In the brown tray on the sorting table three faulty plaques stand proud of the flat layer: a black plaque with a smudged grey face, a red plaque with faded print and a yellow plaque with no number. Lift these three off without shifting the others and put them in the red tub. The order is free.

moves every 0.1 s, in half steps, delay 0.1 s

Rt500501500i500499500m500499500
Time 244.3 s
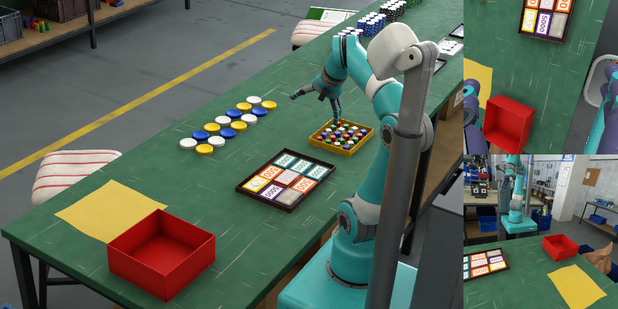C531 R561690623481586547589536470106t500437622i510562623m490562623e594660538

R502508506502496499500t500509500i500491500m500491500
R504520513504490499500t500512500i500488500m500488500
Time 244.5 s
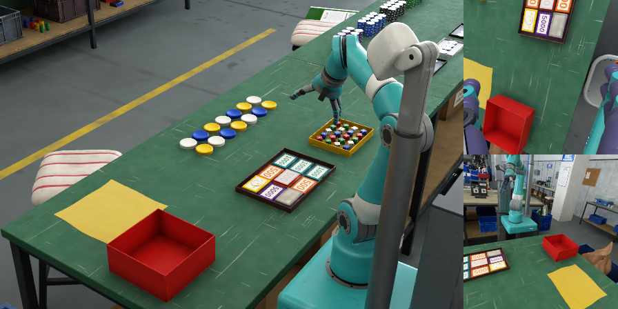C531 R561691624481586548589536471106t500439623i510560624m490560624e594660538

R506536521505482496500t500511500i500489500m500489500
R507550531509474495500t500509499i500490499m500490499
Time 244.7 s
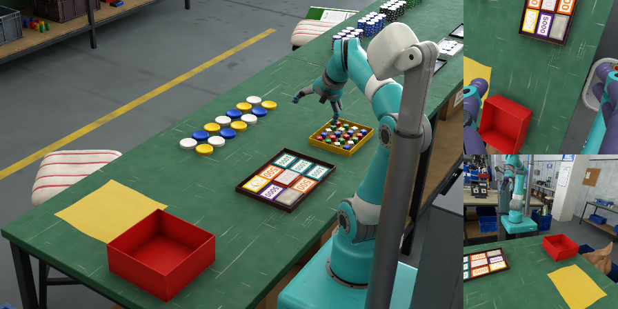C531 R562694626479585548591535478089t500447623i510551624m490551624e593660537

R508556539511470495500t500507499i500496499m500497499
R505560544513470494500t500505500i500496500m500496500
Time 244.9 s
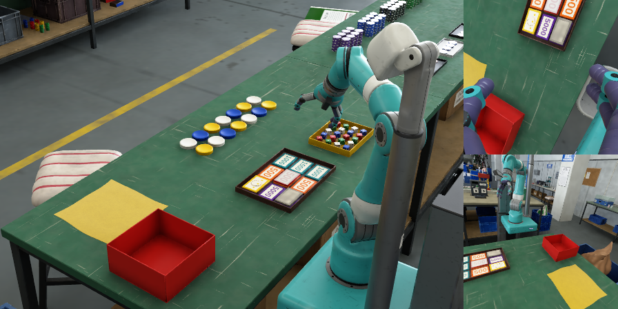C531 R562701630475584548594534490080t500452622i510546623m490547623e590660539

R502562549513468494500t500497500i500498500m500497500
R500562550513468494500t500506502i500490501m500489501
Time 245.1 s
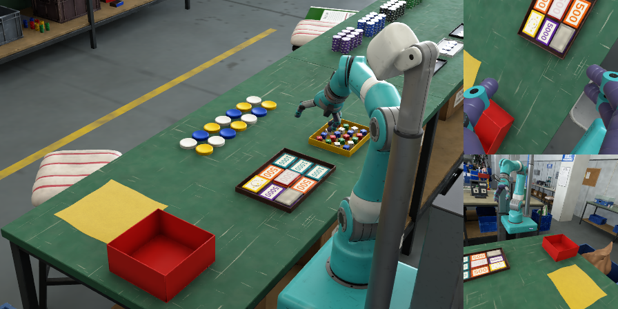C531 R562707635471582549595532502078t500453622i510546623m490546623e588659543

R501562552513468496500t500502500i500498500m500498500
R500562554513468496500t500509500i500493500m500494500
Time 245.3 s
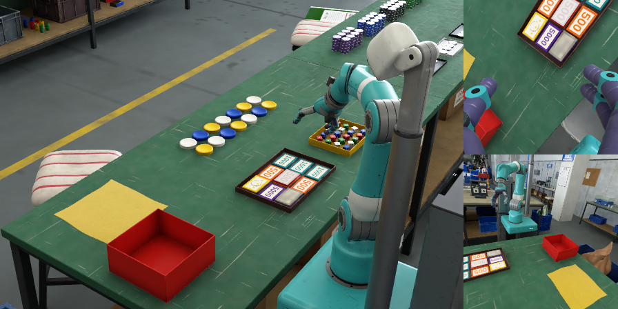C531 R562714641466581549594530515071t500456623i510541624m490540624e586657549

R498564557513468494500t500500499i500503500m500504500
R496564557513468494500
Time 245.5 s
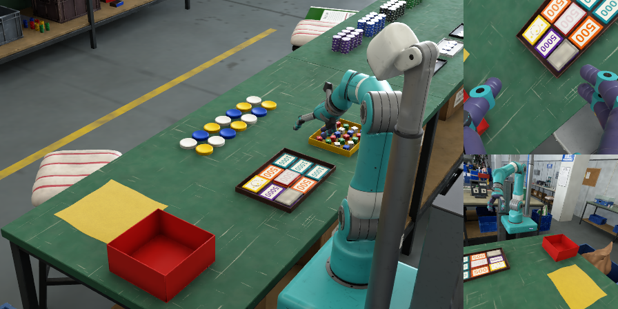C531 R562721647462579548592527528067t500458623i510540623m490540623e585656557

R495564558513468494500i500504500m500504500
R493564561513468494500
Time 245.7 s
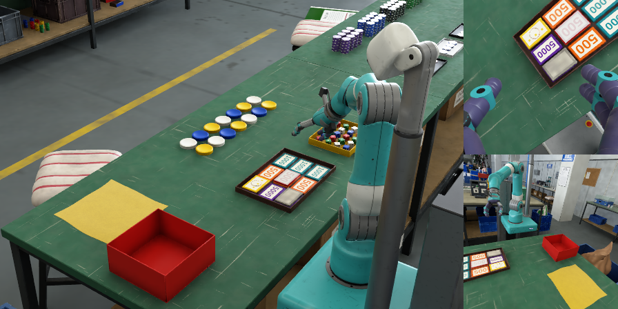C531 R561728653458578546589524540073t500456622i510543624m490543624e585657567

R494564562513468496500t500499500
R492564565513468496500
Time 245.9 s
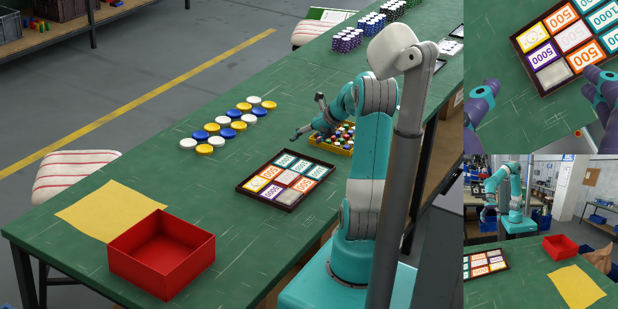C531 R561735660454577545583520551074t500456622i510544624m490544624e586658578

R491566566513468494500
R489566566513468494500
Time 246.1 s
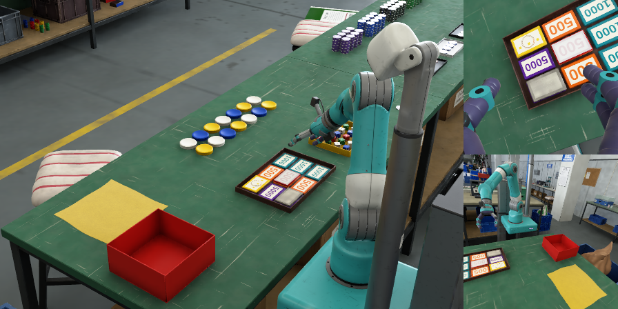C531 R560742667451576542577516562074t500455622i510544624m490544624e586662589

R487566569513468496500
R488566571513468496500
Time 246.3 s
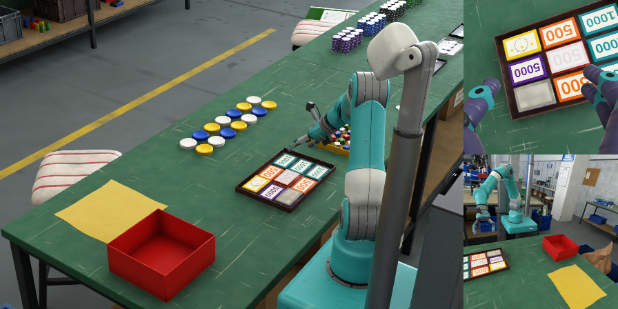C531 R559750674447575539569512571074t500455622i510544624m490544624e587667600

R490564570513468496500
R489562566513470496500
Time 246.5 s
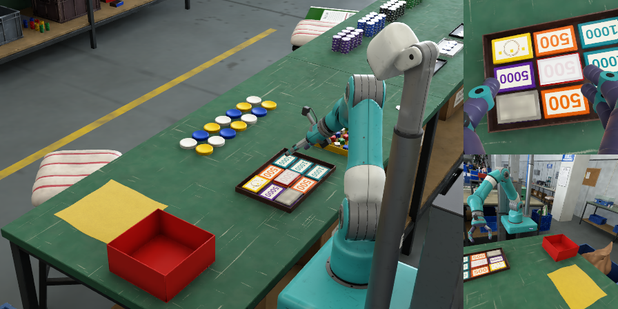C531 R558757682444575536560507580074t500455622i510544624m490544624e587674609

R491550555511476497500
R493534538508484498500
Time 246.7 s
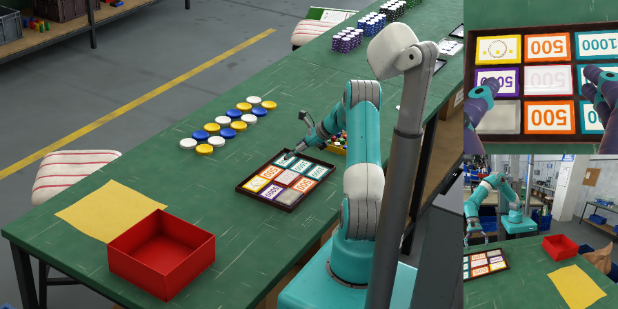C531 R557763688442574533552503585074t500455622i510544624m490544624e588681616

R496518522504492499500
R497508509502496499500
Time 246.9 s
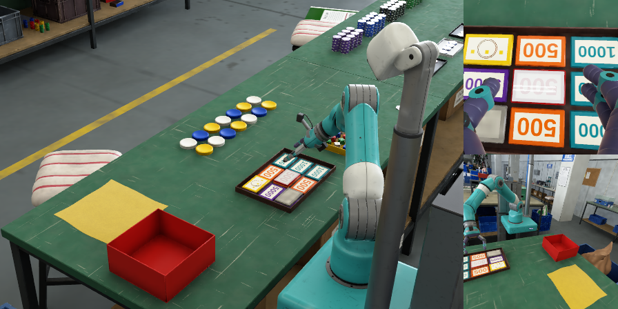C531 R556765691441574532549502587074t500455622i510544624m490544624e588685619

hold
hold
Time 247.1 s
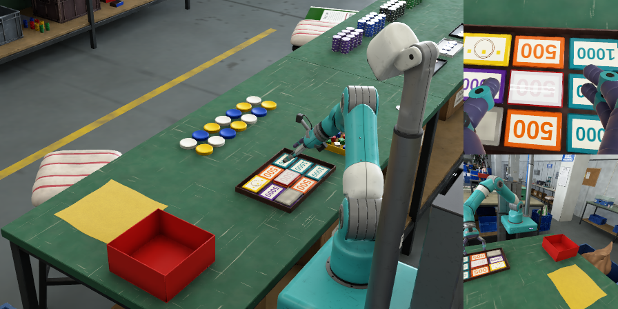C531 R556765691441574532548501588074t500455622i510544624m490544624e588685619

R499502498
R498520499
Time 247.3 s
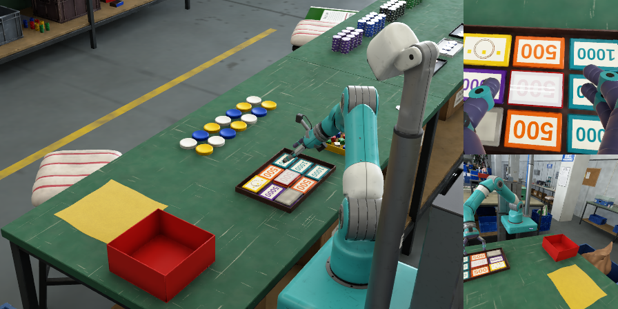C531 R556765691441574532548501587074t500455622i510544624m490544624e588685619

R494542500
R492556500
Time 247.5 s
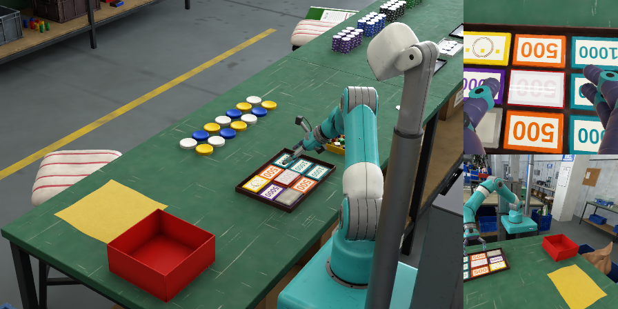C531 R555770691441574532548501587074t500455622i510544624m490544624e587687621

R491558498502502499500
R493546498
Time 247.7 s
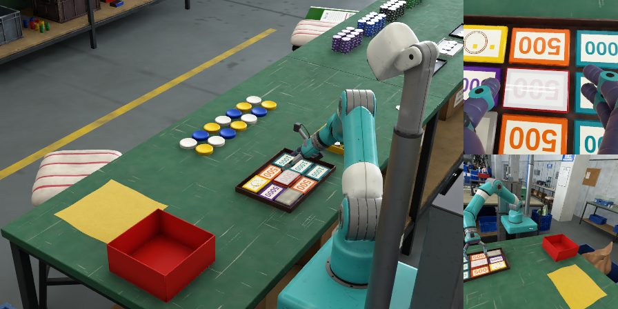C531 R555776691441574532549501587074t500455622i510544624m490544624e587690623

R498532499
R500524500
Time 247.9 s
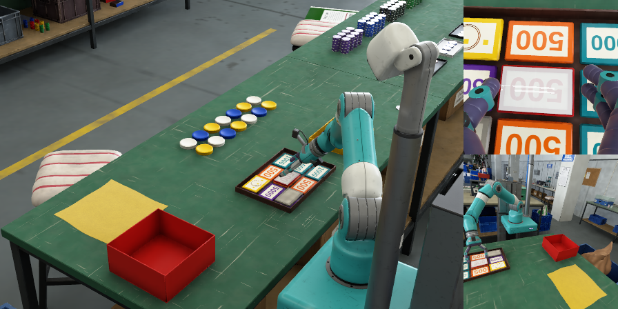C531 R554780691441574533549501587074t500455622i510544624m490544624e587692624

R500518500
R498512499
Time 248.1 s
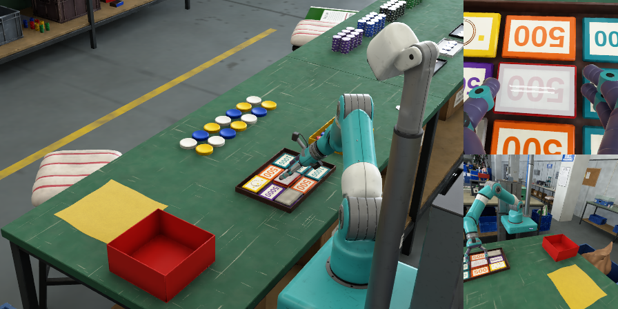C531 R554782691441574533549500587074t500455622i510544624m490544624e587694625

R497504497
R496500495
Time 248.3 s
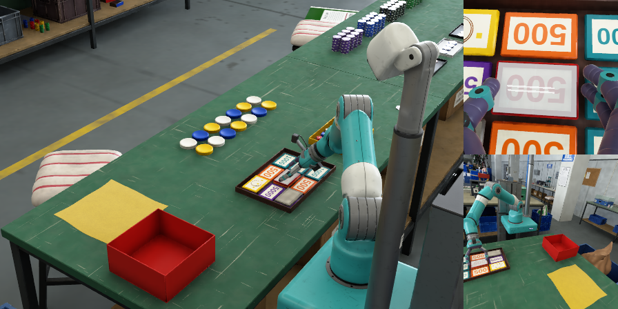C531 R554783690441574533549500587074t500455622i510544624m490544624e586694625

R496500495
R497504497
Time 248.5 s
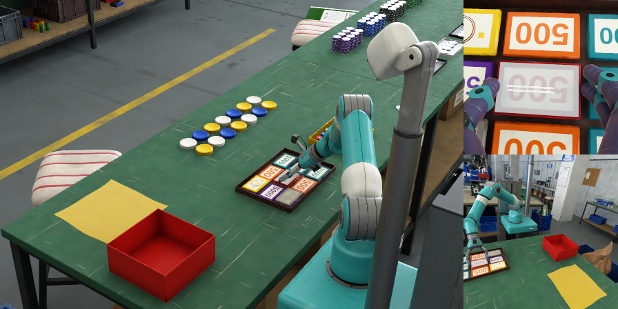C531 R553783690441574533549500587074t500455622i510544624m490544624e586694625

R499508498502500499500
R500508500
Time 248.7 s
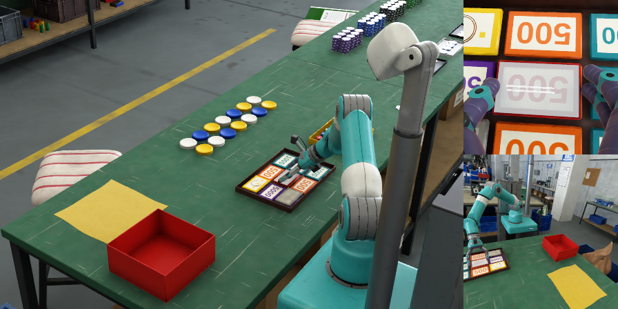C531 R553784690441574533549500587075t500455622i510544624m490544623e586694625

hold
hold
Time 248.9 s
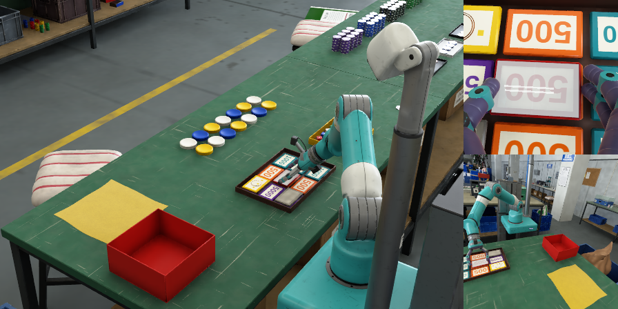C531 R553784690441574534549500587074t500455622i510543623m490544623e586694625

Rt500505500i500497500m500497500
Ri500496500m500496500
Rt500505500
Rt500501500i500496500m500501500
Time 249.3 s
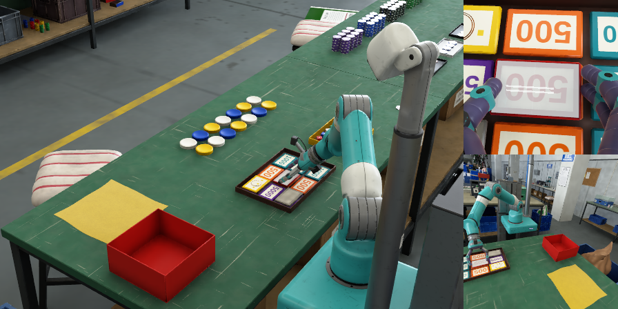C531 R553784690441574533549500587070t500457622i510540623m490544623e586694625

Rt500498500i500496500
Rt500499500i500501500
Rt500503500i500498500m500496500
Rt500508500i500496500m500493500
Rt500511500i500493500m500491500
